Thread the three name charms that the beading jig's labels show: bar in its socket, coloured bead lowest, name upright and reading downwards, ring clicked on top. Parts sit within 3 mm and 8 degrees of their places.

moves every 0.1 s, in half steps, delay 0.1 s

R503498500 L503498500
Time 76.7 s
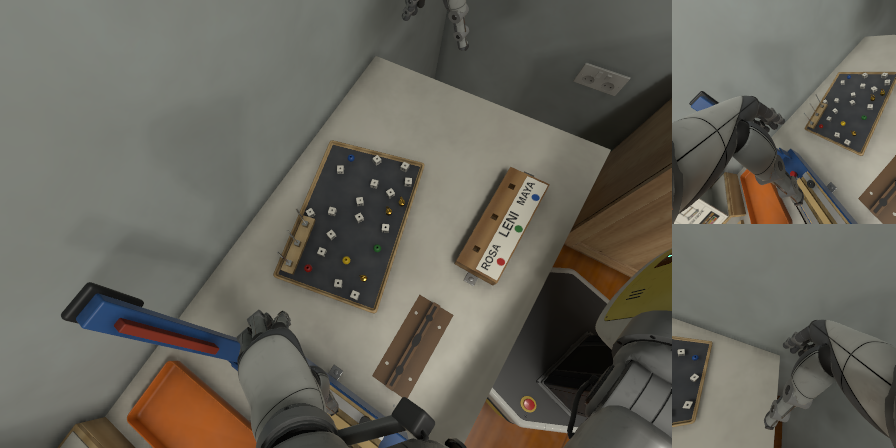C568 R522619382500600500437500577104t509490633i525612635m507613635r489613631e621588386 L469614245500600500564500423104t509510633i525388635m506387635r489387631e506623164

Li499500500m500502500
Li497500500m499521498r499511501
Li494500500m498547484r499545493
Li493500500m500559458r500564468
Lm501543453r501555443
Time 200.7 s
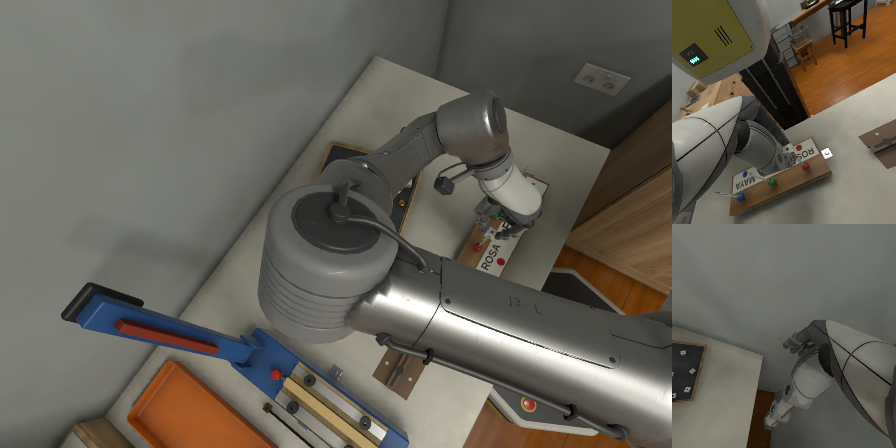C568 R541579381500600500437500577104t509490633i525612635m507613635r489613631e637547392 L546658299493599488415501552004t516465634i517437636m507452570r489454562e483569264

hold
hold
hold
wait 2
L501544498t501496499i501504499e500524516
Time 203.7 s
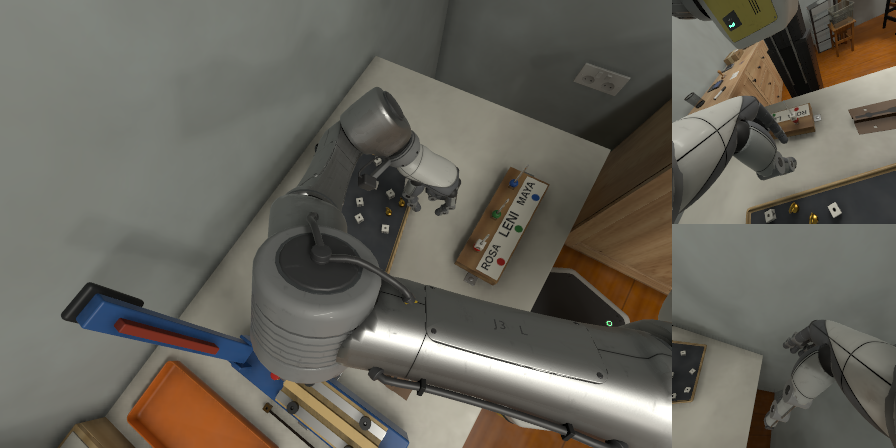C568 R541578381500600500437500577104t509490633i525612635m507613635r489613631e637547391 L514663315498599486402501519014t515471634i517428636m507453580r489456571e480575258

L423536541502482501500
L425536542502482501500
L426538540502482504500
L428540537502482504500
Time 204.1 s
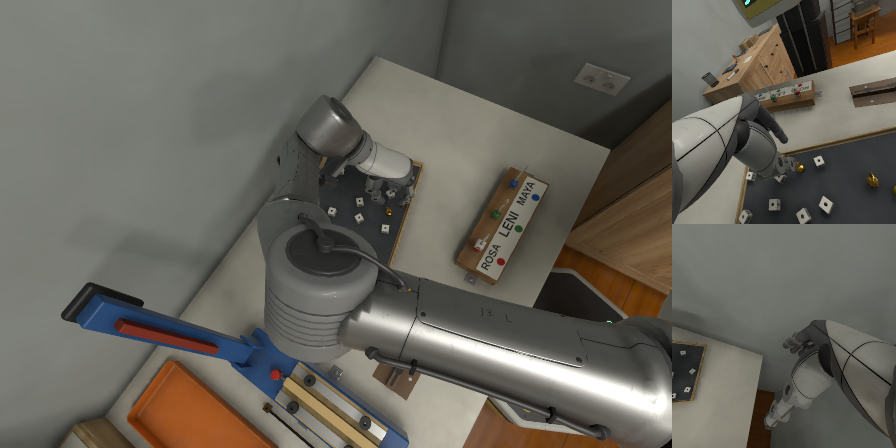C568 R540579381500600500437500577104t509490633i525612635m507613635r489613631e637547391 L497671324501599486400501506014t515471634i517428636m507453580r489456571e481585263

L435542535500482503500
L450540526500482503500
L473536514500484503500
L489526507503490503500
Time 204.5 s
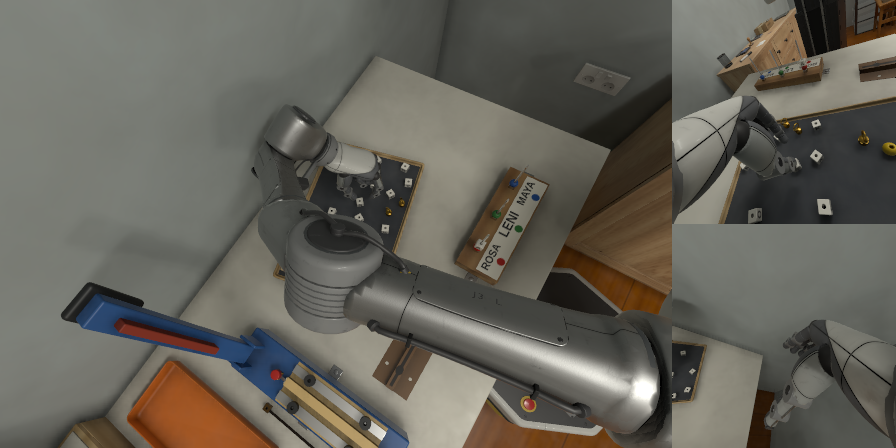C568 R540579381500600500437500577104t509490633i525612635m507613635r489613631e637547391 L484680331502599485400501492014t515471634i517428636m507453580r489456571e482594268

hold
L504502498
hold
L503498500499500502500
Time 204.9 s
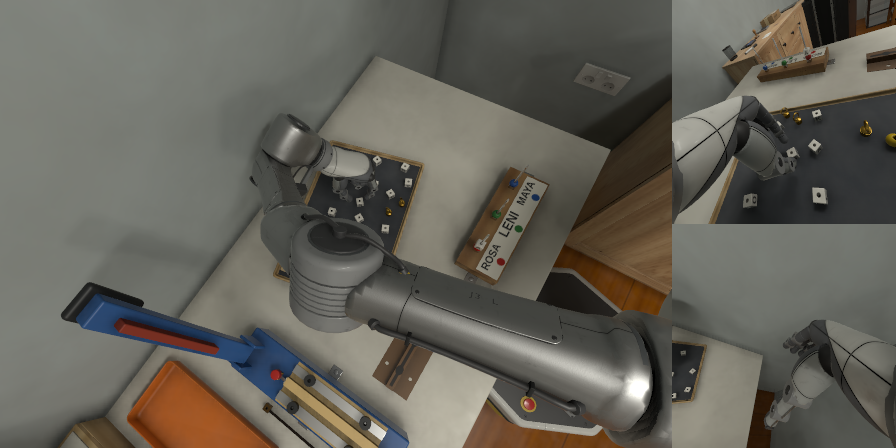C568 R541578381500600500437500577104t509490633i525612635m507613635r489613631e637547391 L483682331502599487401500489014t515471634i517428636m507453580r489456571e482595267

hold
hold
hold
hold
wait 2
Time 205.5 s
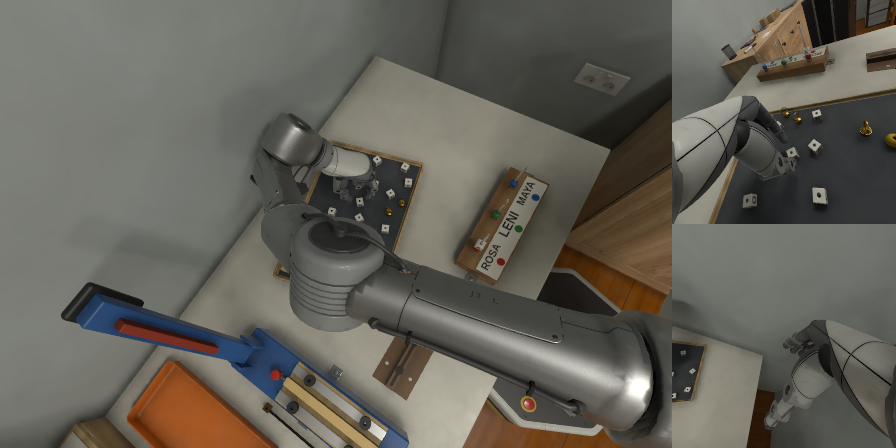C568 R540579381500600500437500577104t509490633i525612635m507613635r489613631e637547391 L483682331501599486401500489014t515471634i517428636m507453580r489456571e482595268

hold
L506514499500502500500t501497500i500504500
L508528499500504500500t501495500i500505500
L507524501500504500500i500505500
L503512500t500496500i500506500
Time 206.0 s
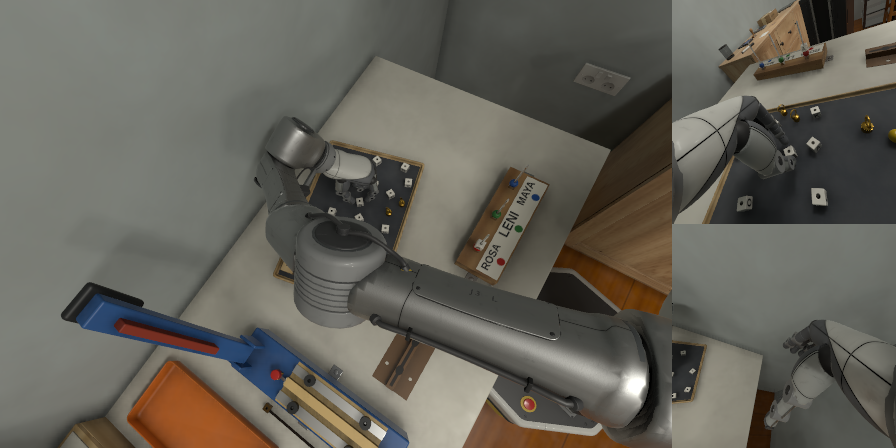C568 R540579381500600500437500577104t509490633i525612635m507613635r489613631e637547391 L484687332501599486400500491008t516467634i517432636m507453580r489456571e483599269

L503504497t501496500i501506500
Lt501496500i501506500
L503498500t500498499i500503499
Lt501494498i501507497m500500498r500500498
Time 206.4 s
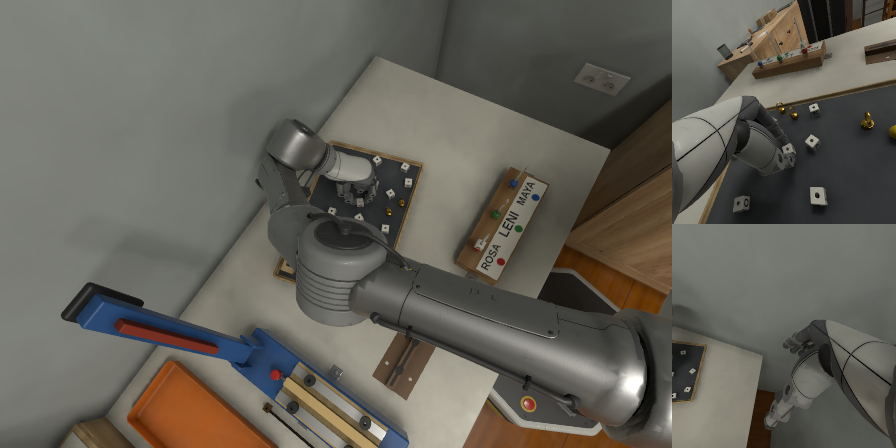C568 R541578381500600500437500577104t509490633i525612635m507613635r489613631e637547391 L484688331501599486400500491005t516465635i517436636m507453580r489456571e483599269

Lt501493498i501507497m500500496r500500497
Lt501491498i501508498r500500497
Lt501492498i501507498m500500497r500500497
L503490497t501492498m500500497r500500497
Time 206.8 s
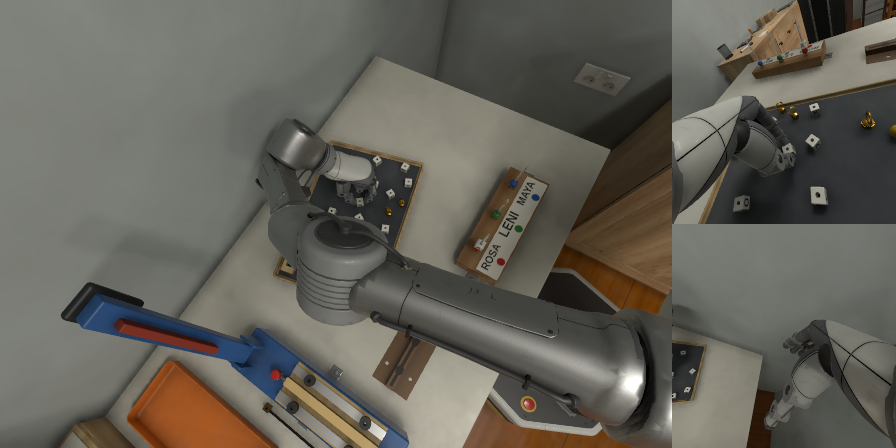C568 R540579381500600500437500577104t509490633i525612635m507613635r489613631e637547391 L484688331501599486400500491004t516465634i517437636m507453576r489456568e483599269

L504482498m500500497r500500497
L508466496500506500500
L515452491500512500500t501493498m500500497r500499497e499466504
L536442481500516500500
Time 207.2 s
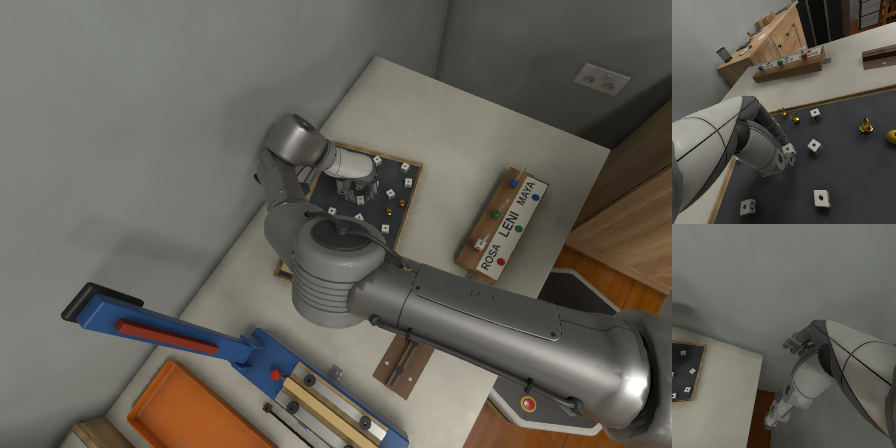C568 R540579381500600500437500577104t509490633i525612635m507613635r489613631e637547392 L485681331501599486400500496004t516465634i517437636m507453573r489456564e483594268

L558440470500520500500
L574446460500520500500m500499498r500499499
L582454456498520499500
L583458454498520499500
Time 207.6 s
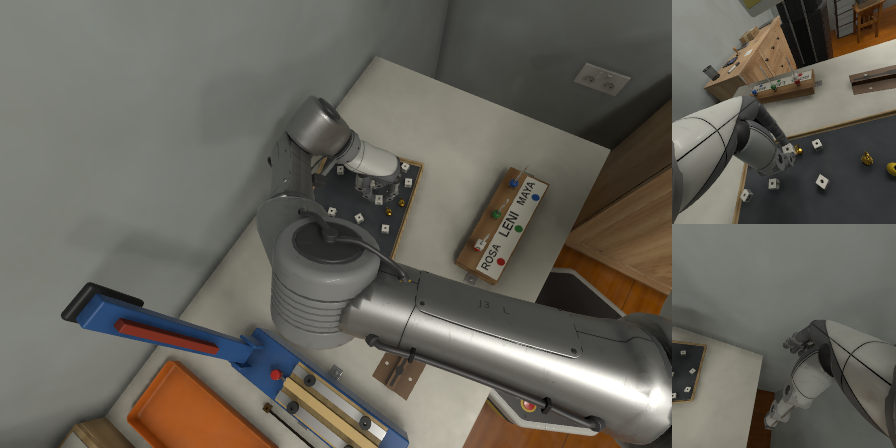C568 R541578381500600500437500577104t509490633i525612635m507613635r489613631e637547392 L500670323498599487401499511004t516465634i517437636m507452570r489455562e481581261

L585458456498520499500
L585460456498520499500e503464493
L586460454498520499500e505464497
L586460454498520499500
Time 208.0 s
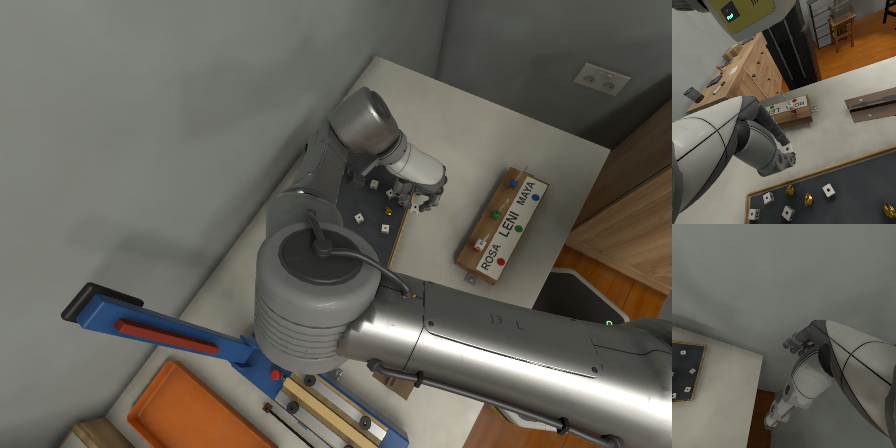C568 R540579381500600500437500577104t509490633i525612635m507613635r489613631e637547392 L518662314495599487403499526004t516465634i517437636m507451570r489455562e481572257

L586460454497520497500
L586464454497520497500
L586470454498520499500
L580482459498520499500
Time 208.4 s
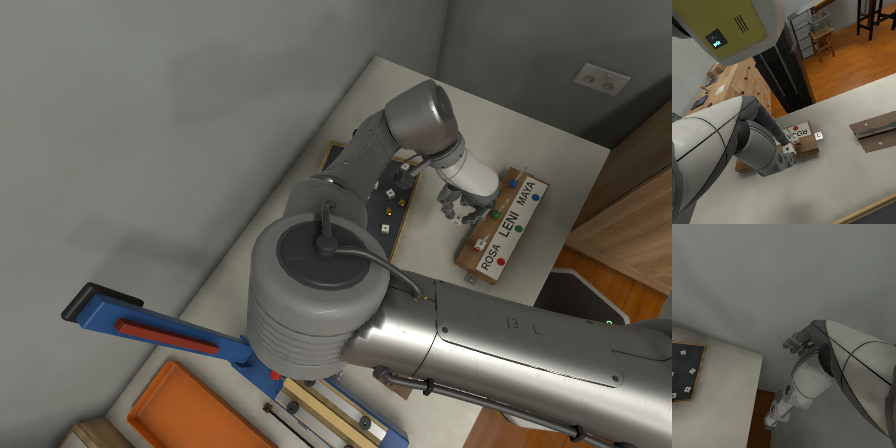C568 R540579381500600500437500577104t509490633i525612635m507613635r489613631e636547392 L536654304493599488408499540004t516465634i517437636m507451570r489455562e482566258

L567498465500520497500
L545510477500518497500
L522516489498514499500
L509512495498508499500
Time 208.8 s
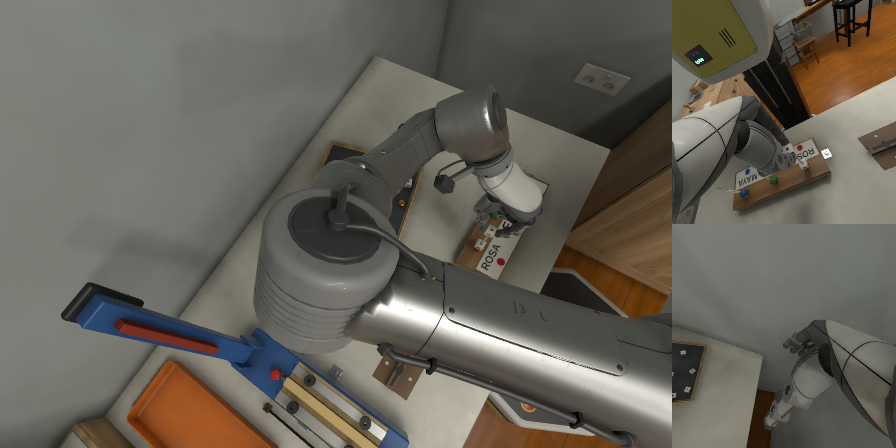C568 R541579381500600500437500577104t509490633i525612635m507613635r489613631e636547392 L546655299492599488415500552004t516465634i517437636m507451570r489455562e484567263

hold
hold
hold
hold
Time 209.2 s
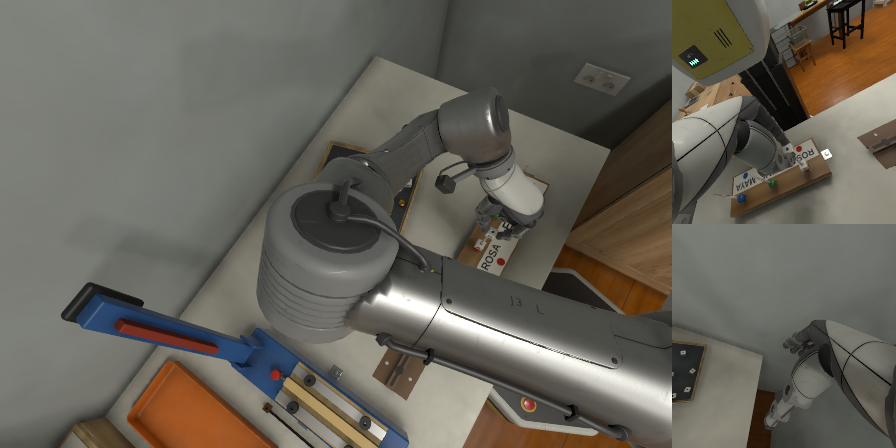C568 R541578381500600500437500577104t509490633i525612635m507613635r489613631e637547392 L546656299493599488415500553004t516465634i517437636m507451570r489455562e484567264

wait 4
L501500498
hold
hold
hold
L503502500
L502506501e502500507
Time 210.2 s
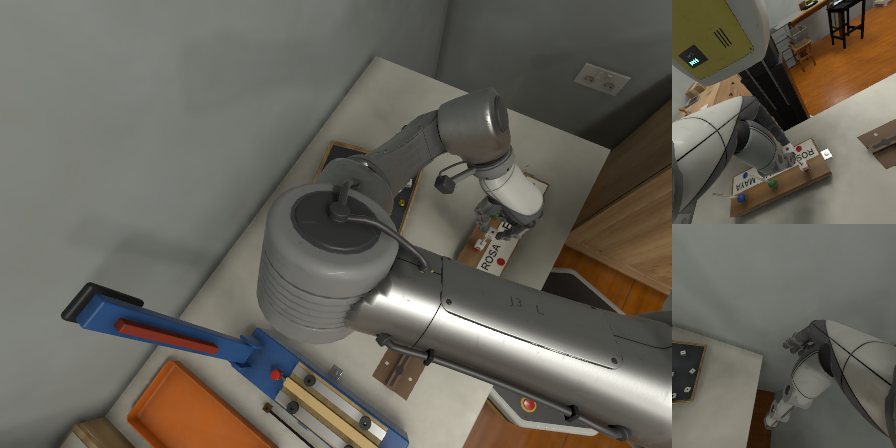C568 R541579381500600500437500577104t509490633i525612635m507613635r489613631e637547392 L546656299493599488415500553004t516465634i517437636m507451570r489455562e484568264

L500510500
L501510498
L501506498
hold
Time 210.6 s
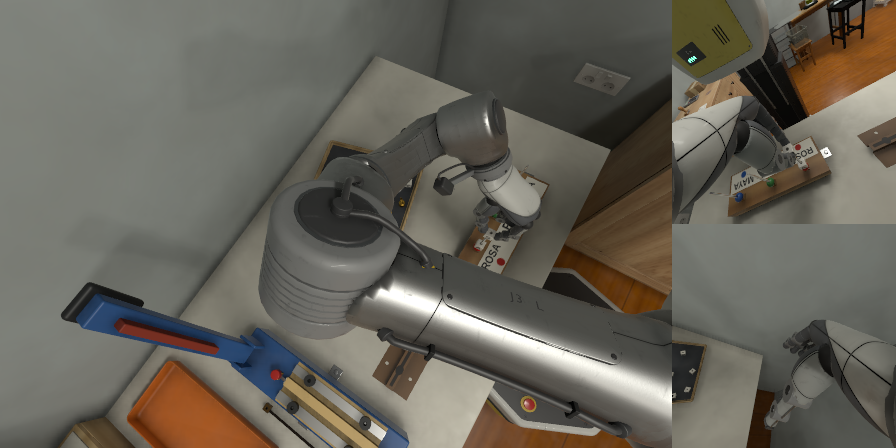C568 R541579381500600500437500577104t509490633i525612635m507613635r489613631e637547392 L546659299493599488415500553004t516465634i517437636m507451570r489455562e484568265

hold
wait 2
L503534500t501496499i501503499
L503566500t500499500i500501500
L501562498t500501500i500499500
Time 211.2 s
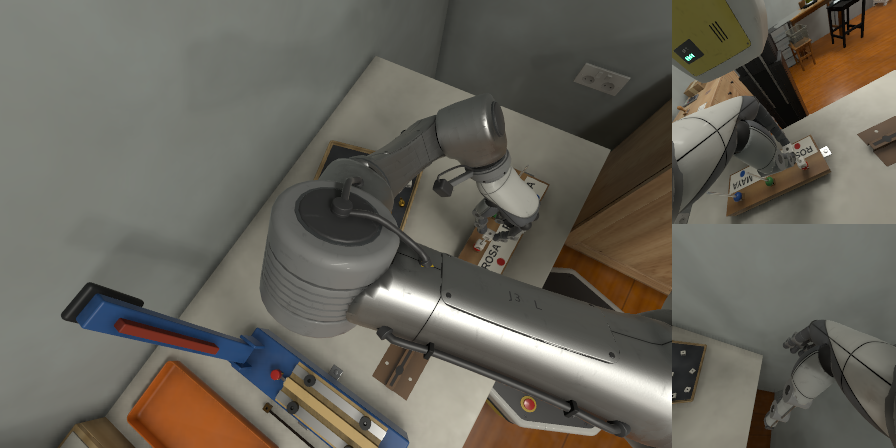C568 R541578381500600500437500577104t509490633i525612635m507613635r489613631e637547392 L546664299493599488415500553005t516465634i517436636m507451570r489455562e484573267

L501540498
L503520500502498501500t500501500i500499500
Lt500501500
L503498497t499505500i499494500m500500501
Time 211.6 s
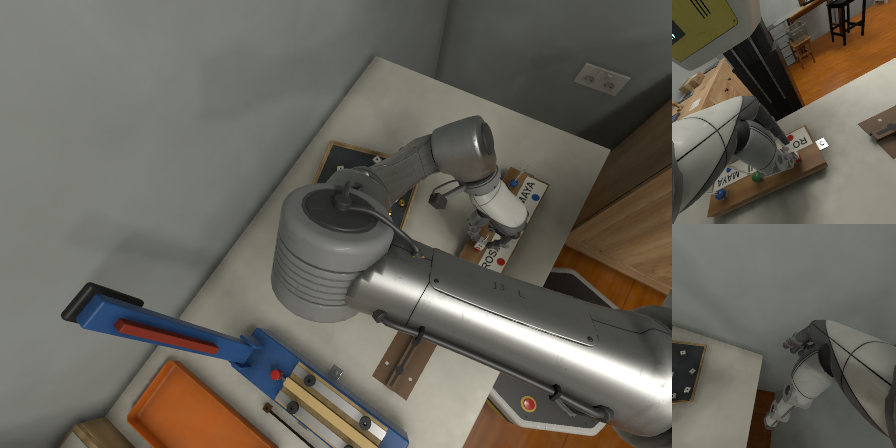C568 R540579381500600500437500577104t509490633i525612635m507613635r489613631e637547392 L546672299493599488415500552007t516466634i517435636m507451570r489455562e484577268

Lt499505500i499493500m500502504r500501504
Lm500501504r500501506
Lt500501500r500502507
L503496500m500502504r500501505
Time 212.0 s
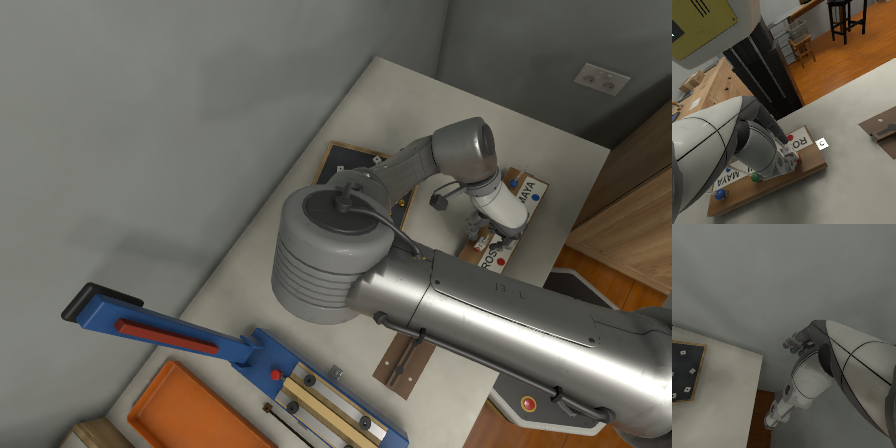C568 R541579381500600500437500577104t509490633i525612635m507613635r489613631e637547392 L546672299493599488415500552015t515471634i516428636m507453573r489456567e483577268

L503480500t500499500m500502504
L501462498500502500500m500501504r500500502
L501438498500510500500
L499424502500518500500m499499502
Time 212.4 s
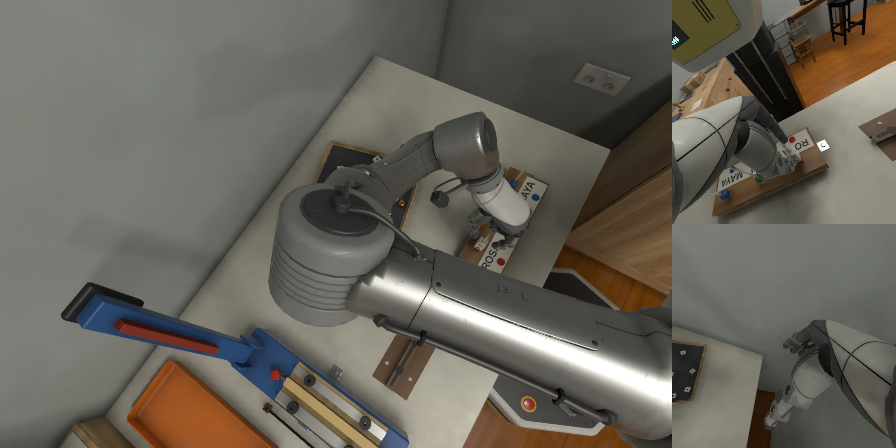C568 R541579381500600500437500577104t509490633i525612635m507613635r489613631e637547391 L546666299492599488416500554013t515470634i516428636m507455578r489457571e484572267

L479430516500526500500
L457450534499530502500e515470520
L438484548499530502500m500499502e516492534
L426512556499532502500e513512539
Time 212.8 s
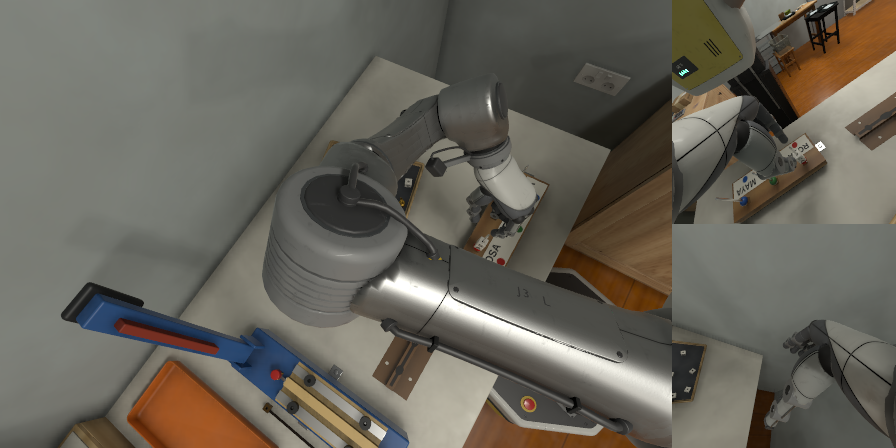C568 R541578381500600500437500577104t509490633i525612635m507613635r489613631e636547392 L539653304490599491428500569013t515470634i516428636m506454579r489457571e486565269

L422524558499532502500m500499501e515522545
L425528558499532502500e516524547
L426530556500532503500e518526548
L423530556500532503500e519526546
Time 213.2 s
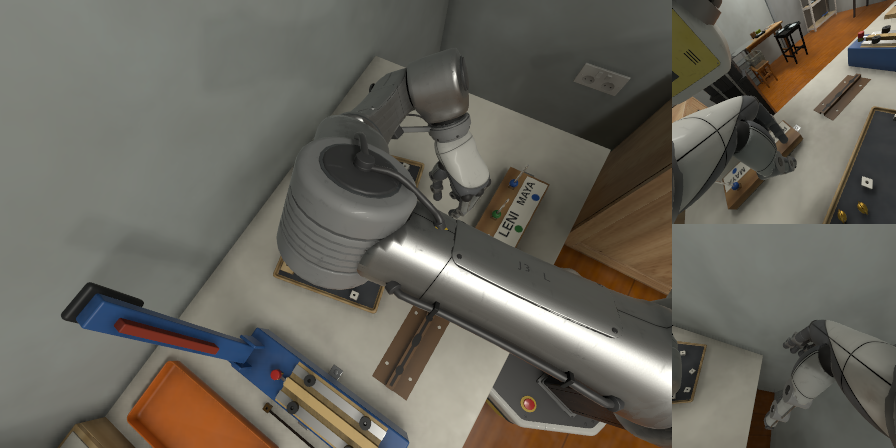C568 R540579381500600500437500577104t509490633i525612635m507613635r489613631e636547391 L522659317489599492446501584014t515470634i516428636m507453580r489457571e489570278

L423528556502532501500
L423530556502532501500
L423530556500532503500
L425528558502532504500
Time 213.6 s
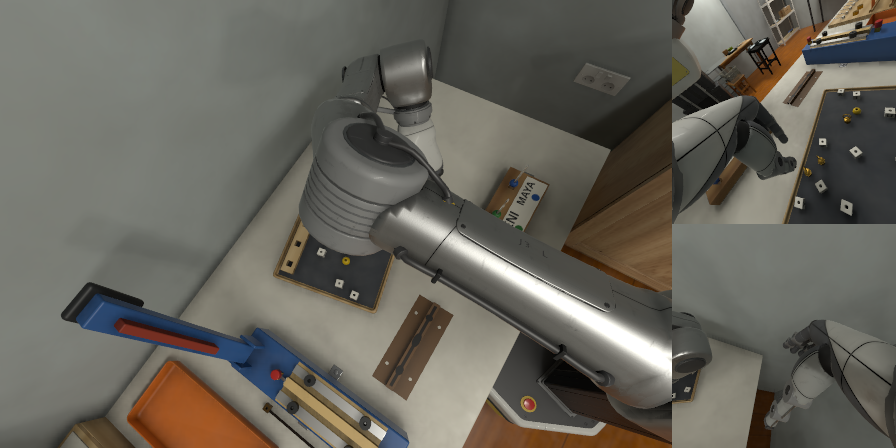C568 R541579381500600500437500577104t509490633i525612635m507613635r489613631e637547391 L505665329488599495467501594014t515470634i516428636m507453580r489457571e493576287

L425528558502534504500
L425530555500534503500
L423530556500532503500
L425530555503532503500
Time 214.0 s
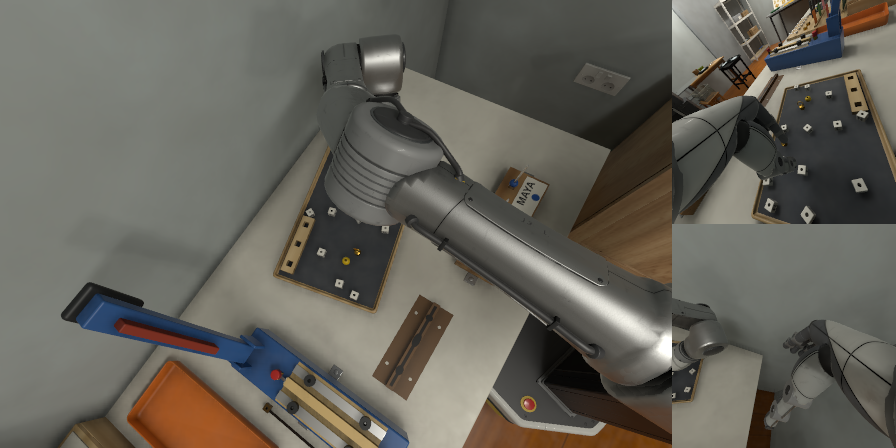C568 R541579381500600500437500577104t509490633i525612635m507613635r489613631e637547391 L488671342487599498490501600014t515470634i516428636m507453580r489457571e499584297

L432534548503534503500
L442536540502532504500
L461536525502528504500
L481530513502524504500
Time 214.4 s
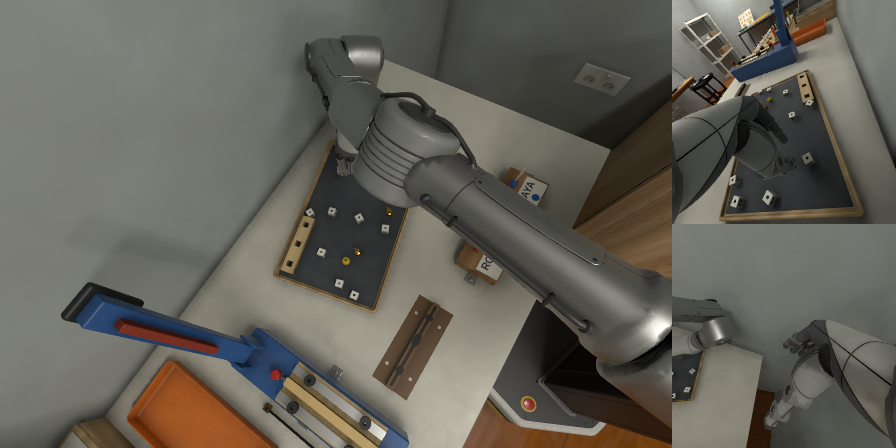C568 R541579381500600500437500577104t509490633i525612635m507613635r489613631e637547391 L474679352487599501513501599014t515470634i516428636m507453580r489457571e506594304

L495518503502514501500
L498506499502506501500
hold
hold
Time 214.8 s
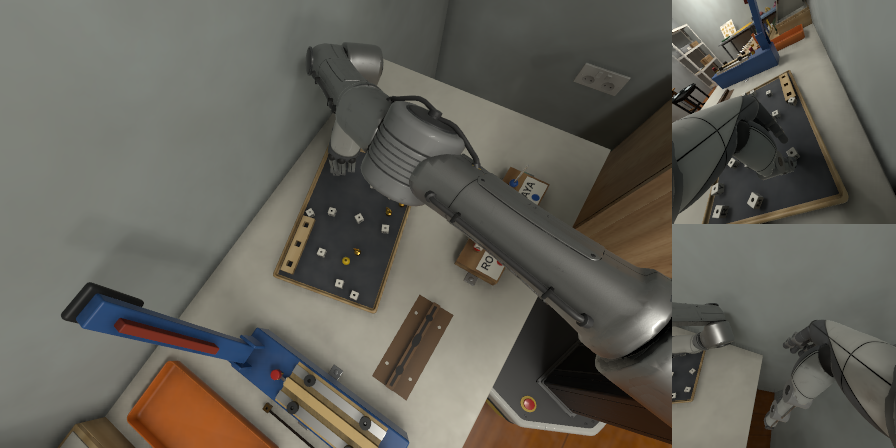C568 R541578381500600500437500577104t509490633i525612635m507613635r489613631e637547391 L472683354487599503522500598014t515470634i516428636m507453580r489457571e506595304

hold
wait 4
L501496496
hold
hold
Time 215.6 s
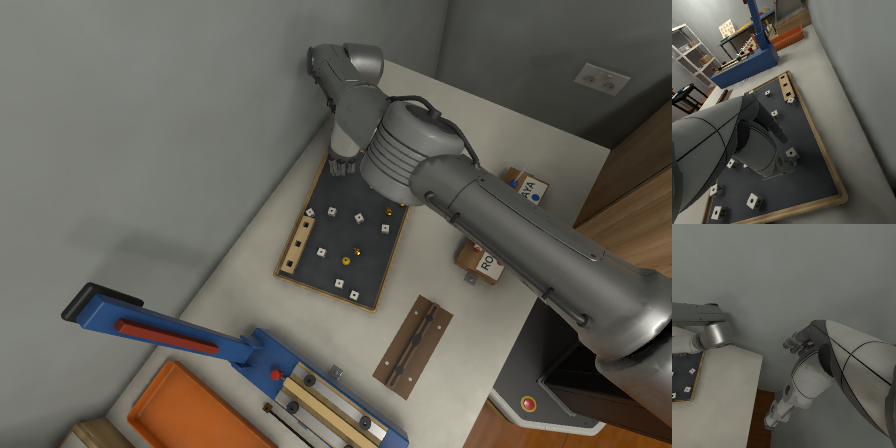C568 R541579381500600500437500577104t509490633i525612635m507613635r489613631e637547391 L472682353487599503522500598014t515470634i516428636m507453580r489457571e506595304

L503498497
hold
L503500497t500498500i500504500
L502514494t501495500i500507500
L501526493t501495500
L499524494t501495500i501507500
L501514496t501496500i501507500
